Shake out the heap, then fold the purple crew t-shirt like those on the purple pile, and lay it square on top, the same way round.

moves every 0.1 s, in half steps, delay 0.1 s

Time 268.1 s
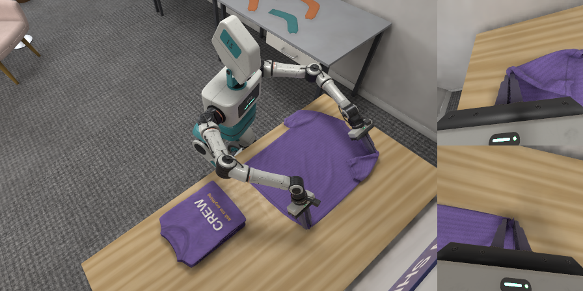C555 R577828359527590467423499436020e488757402 L680824452551567446422510439003e610769554

hold
R496510497500500502500
hold
R496510497500500502494
hold
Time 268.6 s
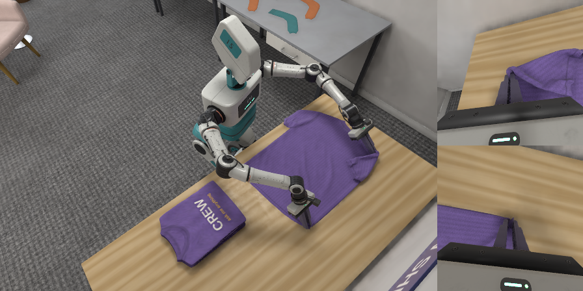C555 R577828359526590466423499437014e488757402 L680824452551567446422510439003e610769554

hold
hold
hold
R496508499
hold
hold
hold
R498510500
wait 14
R496508499
hold
hold
R498510500
hold
hold
hold
hold
hold
hold
hold
hold
R498508500
hold
hold
R498510500
hold
hold
hold
hold
hold
hold
hold
R498508500
hold
hold
R498510500
hold
hold
hold
hold
hold
hold
hold
hold
hold
R498508500
R498506500
hold
hold
hold
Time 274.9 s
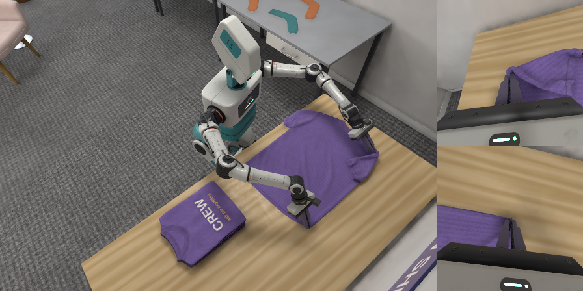C555 R577828359526590466423498437006e488757402 L680824452551567446422510439003e610769554

R498506500502500500497
hold
hold
R498506500500500502500
hold
hold
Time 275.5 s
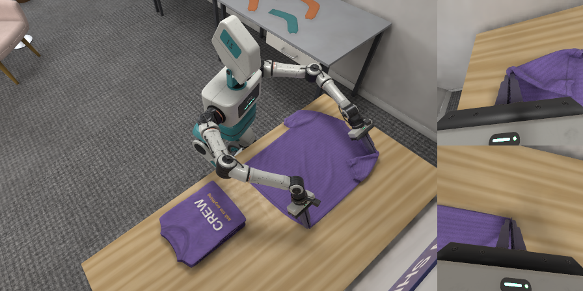C555 R577828359526590466423499437006e488757402 L680824452551567446422510439003e610769554

hold
hold
hold
R498506500500500502497
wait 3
R498500500499494504500 L500498500505504495500
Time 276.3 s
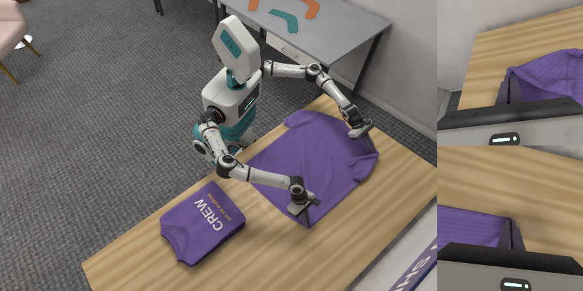C555 R577828359526590466423498436004e488757402 L680824452551567446422510439003e610769554

R498494500499488506500 L500494500508510491500
R498484500496480509500 L500488500512516488500
R498476502494472511500 L500484502517520485500
R497472504491470513500 L500484502519522483500
R497474504491470513500 L500484502519522483500
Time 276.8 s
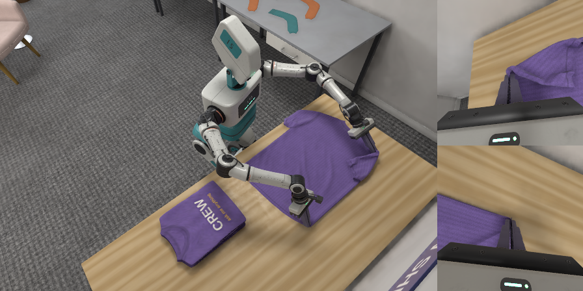C555 R577823360525591467438489423004e488755403 L680821452551568447415527454003e610767554

R497474506493470513500 L497486504519522483500
R495476505493470513500 L497486504519524483500
R495476507493468513500 L497486504519524483500
R494476509493468513500 L497486506519524483500
R492476509494470511500 L497488506519524483500
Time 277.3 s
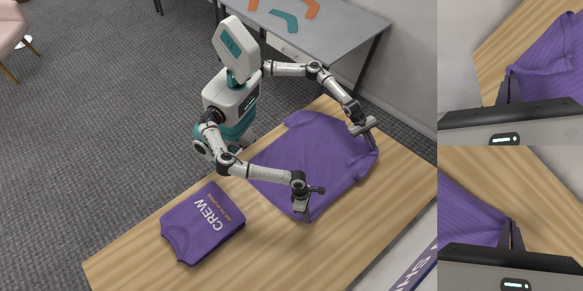C555 R576817362523592469464478409004e487752403 L679817453549570448414546479003e610764554

R492478511494470511500 L497488507519522485500
R491480513493468513500 L497488507519522485500
R491482513493468513500 L495490507519524485500
R491482513494468511500 L495492507519524485500
R489482514494468511500 L494490509519524483500
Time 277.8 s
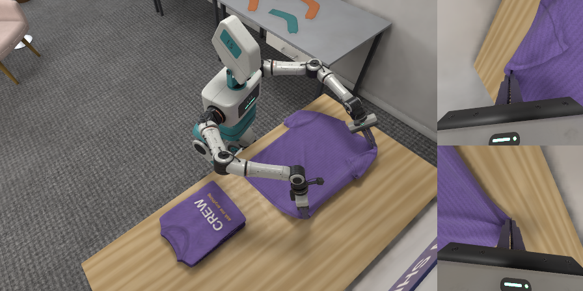C555 R574812364523592470492471405004e485750403 L678814455548572450419558505003e610762555

R489482516494470511500 L494490509519524483500
R489484516494470511500 L494492509517524485500
R489488516493468513500 L494494509519524487500
R489490516493468513500 L494496509519524485500
R488490518496468511500 L492496509517526485500
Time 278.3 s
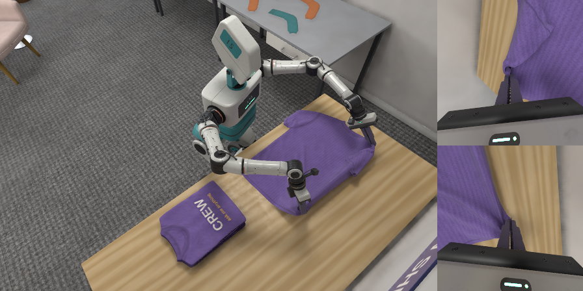C555 R571807369522593470523466409004e482748403 L676812457547574451432565533003e610760557

R486492518496468511500e487488502 L494496511517526485500
R486492518494468511500 L494496511519524485500
R486494518494468511500 L492498511519524485500
R486496518494470511500 L492500509519526485500
R488498518494470511500 L494500511519526487500
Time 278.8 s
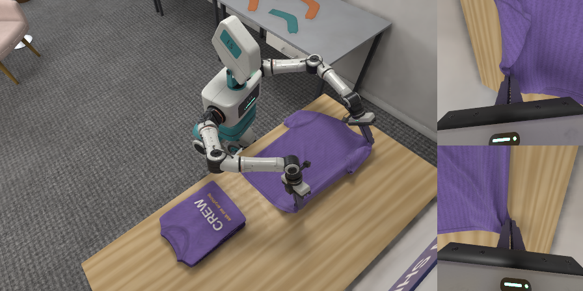C555 R567805374521594472552465422004e479746403 L674811460546575453452566558003e610758559

R488502518496468511500 L494502511519526487500
R486504518496468511500 L494502511517526487500
R486504518494468511500 L494504511517526485500
R488504518494468511500 L494504511517526485500
R489506516496468511500 L494504509519526485500
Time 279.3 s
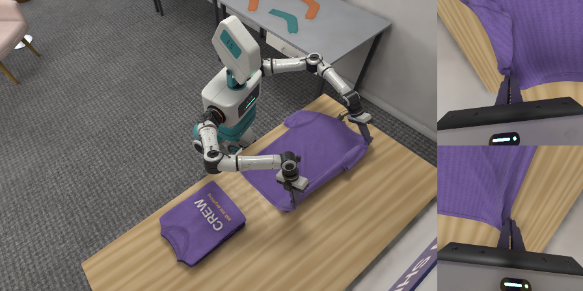C555 R564806379520594473576467443004e476746402 L672812463544577454477559577003e611758562

R487506516496468511500 L494506509519526487500
R487510516494468511500 L494506511517526487500
R489510514494470511500 L496508511517524487500
R492508509497482507500 L499506508512514492500
L500504502505504497500
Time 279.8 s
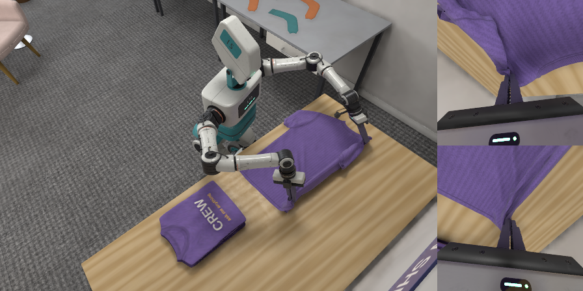C555 R562808384519595475591473468004e473747402 L670813465542579456503548588003e611757563

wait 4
L504500503
hold
hold
hold
R493504503499486506500 L501504506507510493500
R488508508496472509500 L500508510516520489500
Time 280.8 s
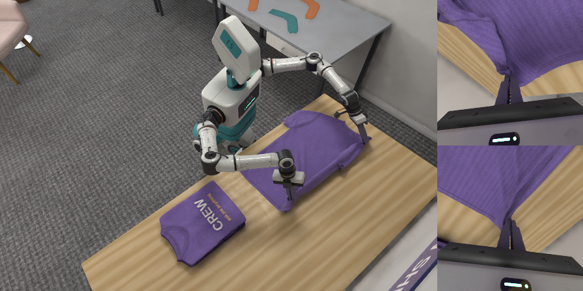C555 R561808384519595475592474470004e473747402 L670813465542579456505546588003e611757563

R488514510496468511500 L500512512519526487500
R490518510496468511500 L498512510519526485500
R490520510496468511500e496500499 L498514510517526485500e500494500
R488520510494466511500e496500499 L500514510517526487500
R488522508494466511500e494502499 L500514510519526487500
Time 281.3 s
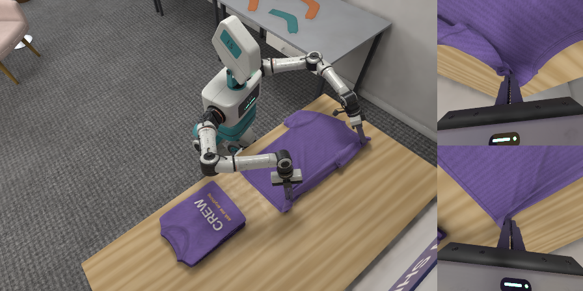C555 R559812388518596477598482504004e471748401 L668817467541581458534529589003e611757564

R491524506496468511500 L500516510519526487500
R491524504496468511500 L500516508517528485500
R491524502494468511500 L502516509517528485500
R491526502494468509500 L504516509519528487500
R494528501494468511500 L505518507519526487500
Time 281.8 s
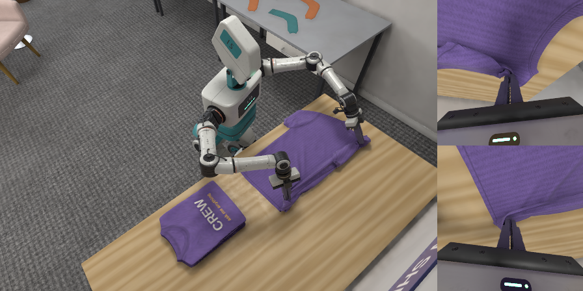C555 R557819390518596479594490534004e471750400 L667820468539583460559511580004e611758564

R494528499494468511500 L505518507517526487500
R492528499496468511500 L506518509517526485500
R492524499496474509500 L508516510514522488500
R493520497497482507500 L509514508512516490500
R495512495497490506500
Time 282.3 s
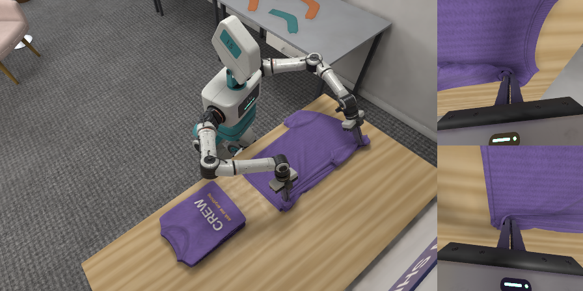C555 R557824391517597480583497556004e471752400 L667823468538584461575497566004e611759563

hold
hold
R495500493500508502500 L511506508502494500500
R495496493500516500500 L511502508497486504500
R495490493500524498500 L511498508493478507500
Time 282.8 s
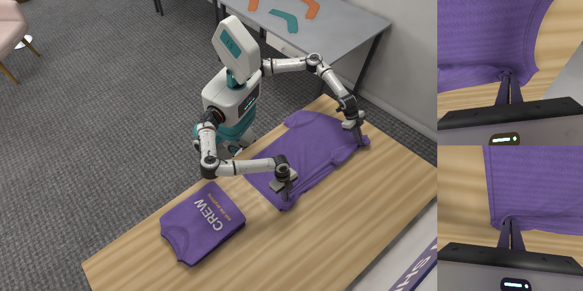C555 R557824391517597480584497554004e471753400 L667823468538584461574498568004e611759563

R495486493503532496500 L511494508490472508500
R497482493503536494500 L509490506488468510500
R497482493503536494500 L507488503488468510500
R499482494503536494500e503484505 L508488501488468510500
R500482492503536493500 L508488500486468512500
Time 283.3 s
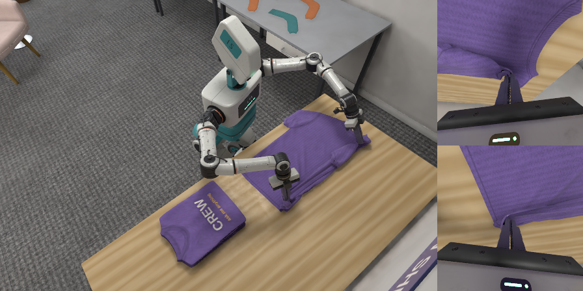C555 R557819390516596478596490526004e471750400 L667820468540584462553513584003e611758563

R501482492503536493500 L508486500486470512500
R501484492505536493500 L506486499484470511500
R501482492505536493500 L506488499483468513500
R502482490503536493500 L506490499483468513500
R504482491504536491500 L507488497483470513500
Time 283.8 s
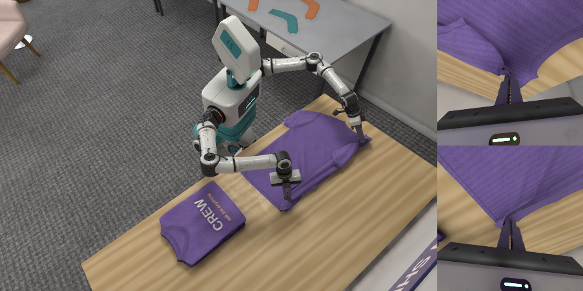C555 R558814388516596478598482495004e472749401 L668817468540583461526531591003e611757563

R506484491504536491500 L507488495483470513500
R506484489504536491500 L507490495483470513500
R507484487506536491500 L507492495483470513500e499494496
R507486487506536491500 L507490495483470513500e499494496
R506488489504534491500 L507490495481470513500e501496496
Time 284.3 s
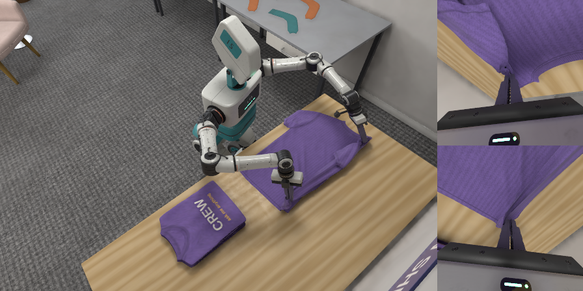C555 R560811386517596477591475466004e473748401 L670815467541582459500545589003e610757562

R506488489504534491500 L505492493481470513500
R506488489506534489500 L505492493483472513500
R509488487506534489500 L505490493483472513500
R509490487504534491500 L505492493483472513500
R509490487504532491500 L507494493483472513500
